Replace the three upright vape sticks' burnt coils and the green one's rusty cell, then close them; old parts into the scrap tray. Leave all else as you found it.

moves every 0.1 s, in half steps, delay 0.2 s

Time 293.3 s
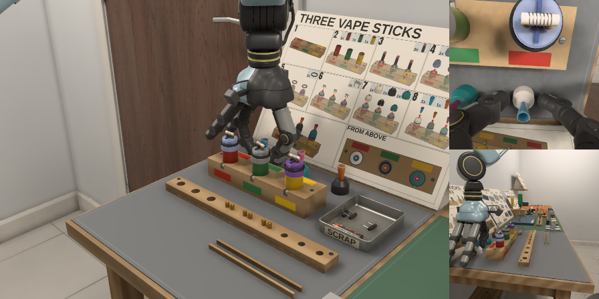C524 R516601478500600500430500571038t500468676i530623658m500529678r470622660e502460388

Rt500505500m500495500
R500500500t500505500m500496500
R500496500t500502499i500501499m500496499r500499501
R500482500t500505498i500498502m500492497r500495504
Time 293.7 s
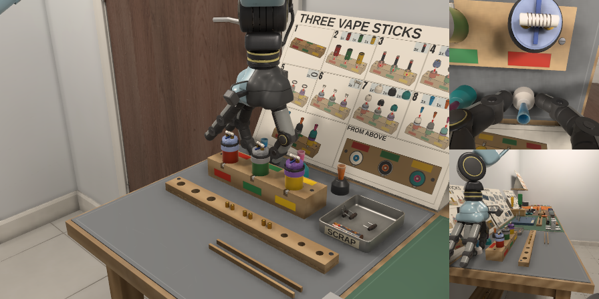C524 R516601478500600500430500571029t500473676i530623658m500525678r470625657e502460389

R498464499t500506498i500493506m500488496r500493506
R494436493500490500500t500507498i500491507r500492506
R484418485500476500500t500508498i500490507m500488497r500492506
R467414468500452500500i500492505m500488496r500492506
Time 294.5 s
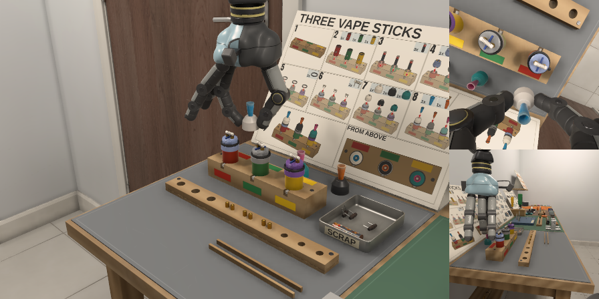C524 R505577468501600501404501527026t500474676i530607670m500523678r470608669e499443372

R473512477497464501500i500494503r500492505e511502487
R490518492497484503500
Ri500495502r500496502
hold
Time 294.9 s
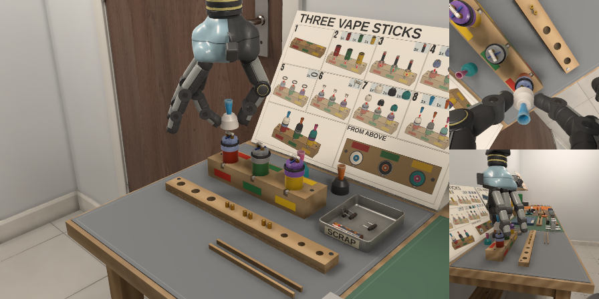C524 R499577462501600500400501493026t500474676i530599675m500523678r470599675e501441367

hold
R498514499
R499528497t500508497r500498500
R501526498
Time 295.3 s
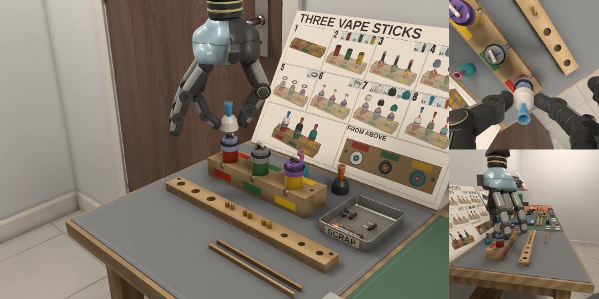C524 R499578462500600500400500493026t500474676i530595676m500523678r470597676e501442368

R501516498502502501500
R498506499502508501500
R498502499500518500500
R498502499500540500500
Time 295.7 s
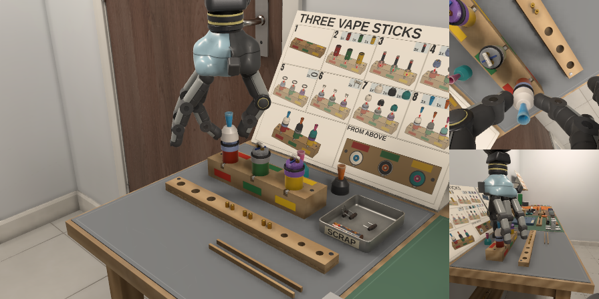C524 R499582461500600500400500495026t500473675i530595676m500523678r470595676e502443369

R498502499500564500500
R497502501500580500500
R497502501500590500500
R498502499499594502500
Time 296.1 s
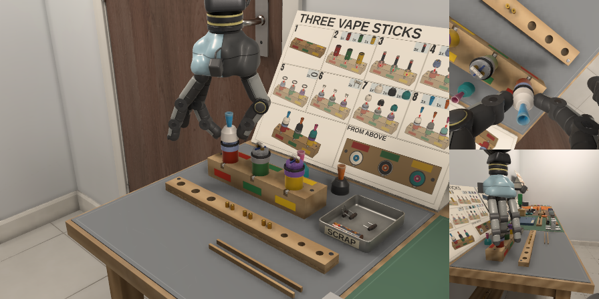C524 R499582462500600500408500538026t500473675i530595676m500522678r470595676e496439372

R498502499499596502500
R500502500500596500500
R498500499500598500500e460486519
R498502499500598500500
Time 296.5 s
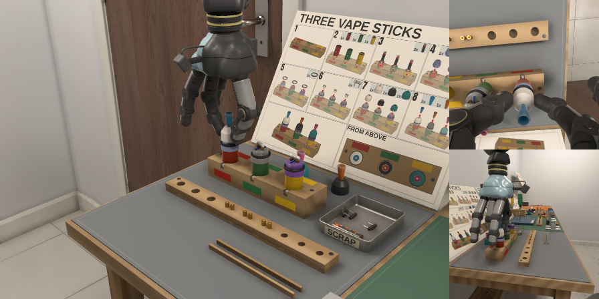C524 R498582462500600501457500590026t500474675i530595676m500523678r470595676e486435377

R500502500499598502500
R498500499499596502500
R501502498500596500500
R501502498500598500500
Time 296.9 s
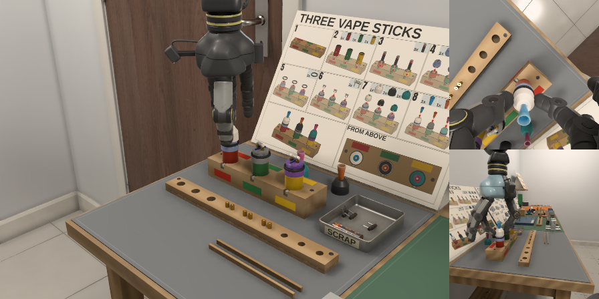C524 R498582462500600501530500596026t500474675i530595676m500523678r470595676e478433381

R499502497500598500500
R501502498497596501500
R499502497497598501500
R499502497500600500500
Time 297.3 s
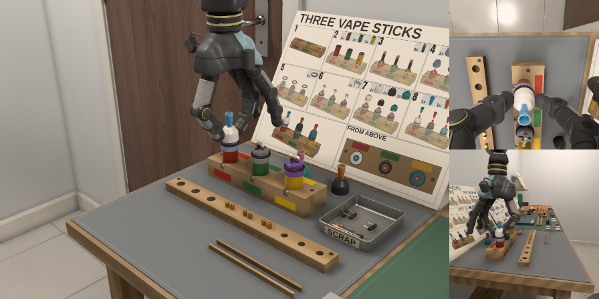C524 R499582463500600501586500550026t500475675i530595676m500524678r470595676e469431386

R499502497500590500500
R499502497500570500500
R499502497500542500500
R497502497500516500500
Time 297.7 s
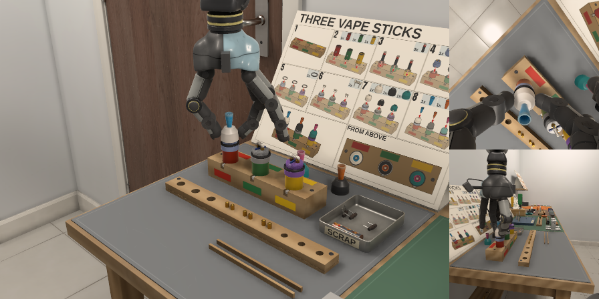C524 R499582463500600501599500486026t500475675i530595676m500524678r470595676e460431390

hold
hold
R500500500500500500500
hold
hold
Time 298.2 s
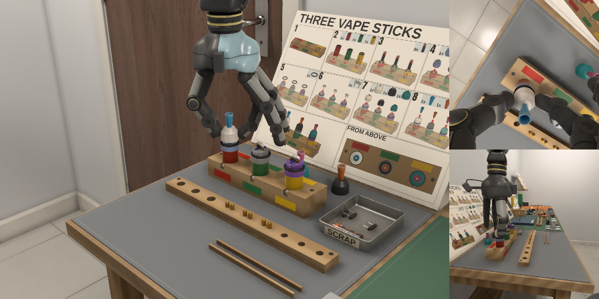C524 R499582463501600501598500478026t500475675i530595676m500524678r470595676e459431391

hold
R499500497499496502500t500505499m500489496
R497502497499488502500t500502500m500496499
R497502497498470499500t500499500m500501500
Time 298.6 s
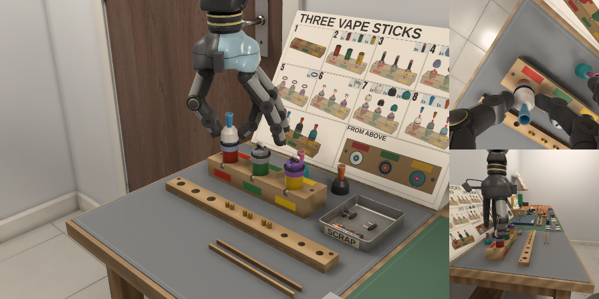C524 R499582463501600501598500479026t500475675i530595676m500524678r470595676e459431391

R497502497498450499500
R499502497500428500500
R501502498500410500500t500499500m500499500
R501500498500402500500t500497500m500502500
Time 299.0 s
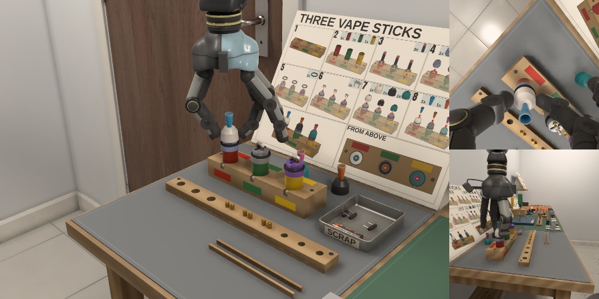C524 R499582462501600500600499507030t500473675i530595676m500526678r470595676e463431389

R500500500499402502500t500493500i500508496m500506500r500508496
R501498498499404502500t500494500i500517491m500507499r500519490
R501498498500404500500i500517491m500504499r500520488
R501500498500404500500i500516489m500501500r500518488
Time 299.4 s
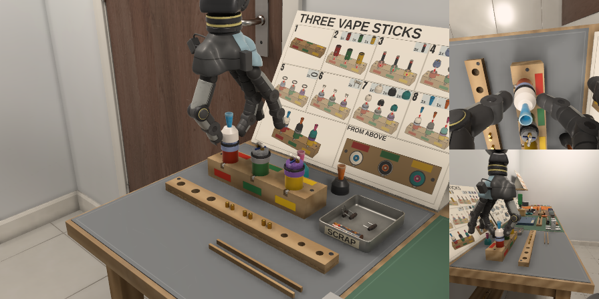C524 R498582462500600500569500572037t500469675i530599674m500530678r470599674e472432384

R500500500500404500500i500514489r500512491
R500500500500404500500i500511491r500508493
R500500500500402500500r500504496
R500500500500402500500i500503497
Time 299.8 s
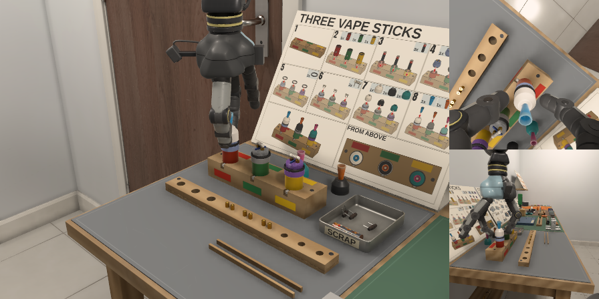C524 R499582462500600500502500600042t500467675i530619661m500532678r470621660e481434380

R502500501500404500500r500502499e547518478
R500500500500404500500i500501499
R501500498500404500500
R500500500500404500500t500499501
